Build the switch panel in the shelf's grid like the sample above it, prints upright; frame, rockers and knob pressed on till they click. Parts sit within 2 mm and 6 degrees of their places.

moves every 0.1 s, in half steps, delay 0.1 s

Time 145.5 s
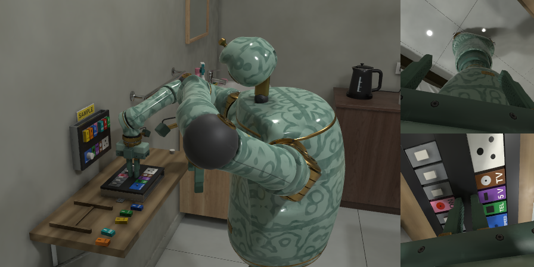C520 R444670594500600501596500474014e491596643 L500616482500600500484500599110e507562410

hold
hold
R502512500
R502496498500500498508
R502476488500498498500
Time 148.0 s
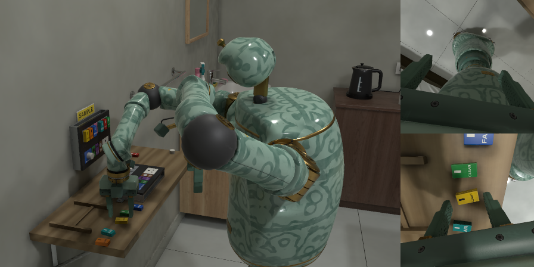C520 R443674532500600500600500497052e460594597 L500616482500600500484500599110e507562410

R502512500
R502518500
R500520500
R502518500
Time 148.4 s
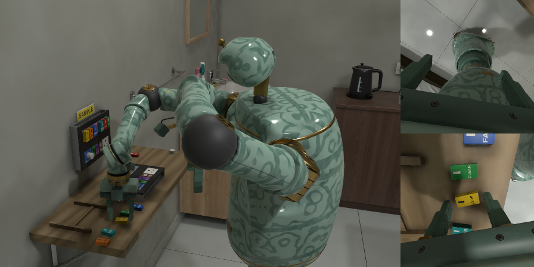C520 R443677532500600500600500497052e460596597 L500616482500600500484500599110e507562410

R500510500
R500504500500500500474
hold
hold
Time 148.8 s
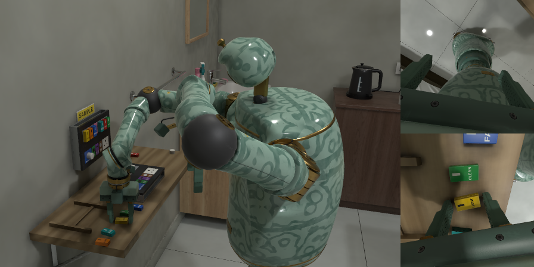C520 R443680532501600500600499498037e459598596 L500616482500600500484500599110e507562410

hold
R500490500
R500474500
R499454508
R496434523500502500500
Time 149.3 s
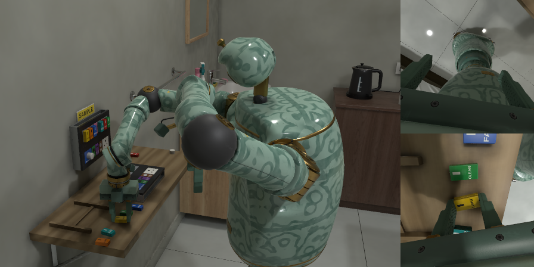C520 R443677532501600500600499497037e460596597 L500616482500600500484500599110e507562410

R488436551500508500500
R478460585502514500500
R469482608502516500500
R465494621500518500500
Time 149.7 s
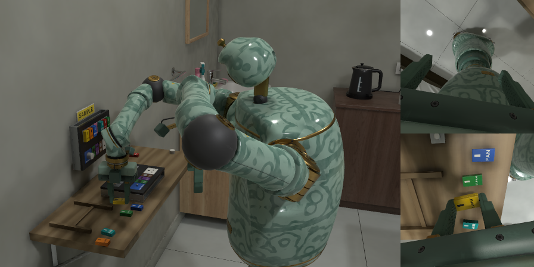C520 R440666542500600500600500492037e463590607 L500616482500600501484499599110e507562410

R464498624500518500500
R465500619502516500500
R472500598502514500500
R481500570502512502500
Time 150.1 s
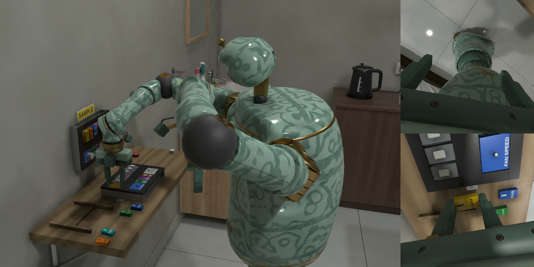C520 R432665567501600500598499480037e472591624 L500616482500600501484500599110e507563410

R490500538
R495502517
R499502504500502500500
hold
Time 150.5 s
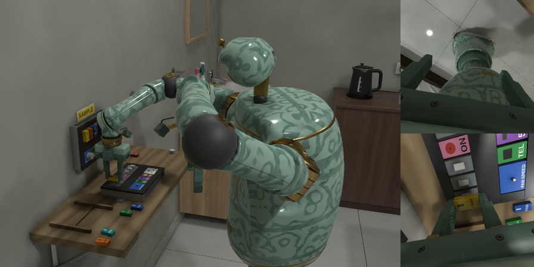C520 R429666578500600501597500475037e476592629 L500616482500600500484500599110e507562410

hold
R502506498
R502514498
R500516498
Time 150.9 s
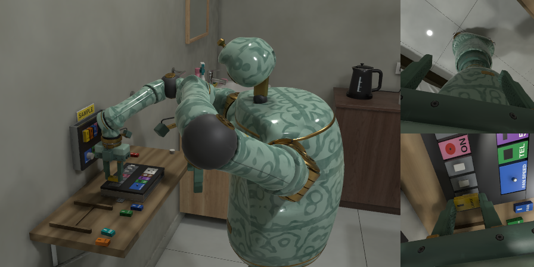C520 R429666578500600501596500474037e476593629 L500616482500600500484500599110e507562410

R500514500
R500514500
R502516500
R502518500
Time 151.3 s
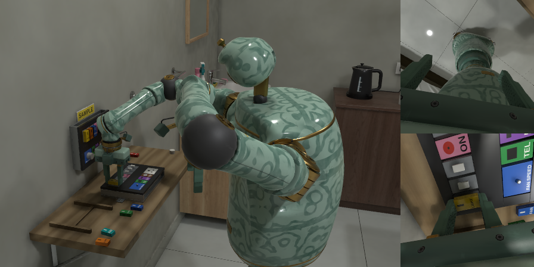C520 R429670578500600501596500474037e475594628 L500616482500600500484500599110e507562410

R502522500
R502524500
R502526500
R502518500
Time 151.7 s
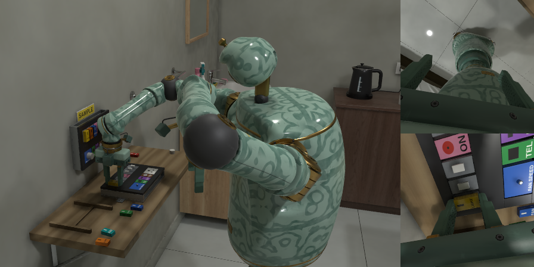C520 R429670577499600501596501474037e475595628 L500616482500600500484500599110e507562410

R502510500
R502504500e500494500
R502500500
hold
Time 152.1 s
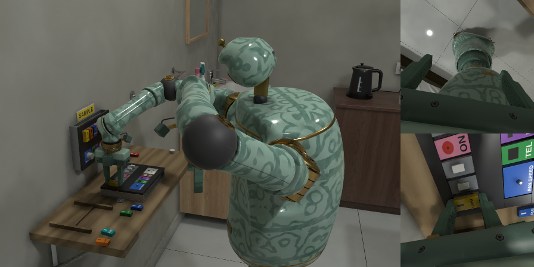C520 R429670577500600501596500474037e475594628 L500616482500600500484500599110e507563410

hold
hold
R502500500498500500510
hold
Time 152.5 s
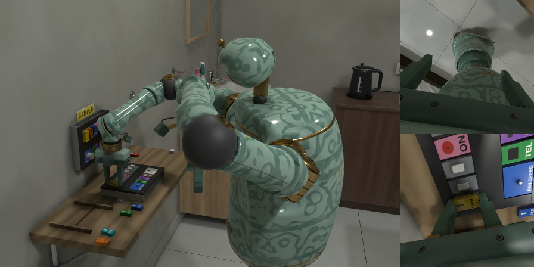C520 R429670577500600501596500474037e475594628 L500616482500600500484500599110e507563410

hold
R500498500
R500496500
R500484500
R504474497
